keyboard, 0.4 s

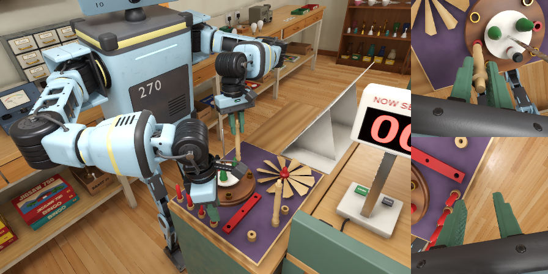R -27 492 389, 14 99 0, -5 1 -100, 35. L 56 460 671, 4 99 -13, -95 0 -30, 17. Base. Camera 665, -6 58 81, 99 10 0

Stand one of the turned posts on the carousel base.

L> f3 s1 x17
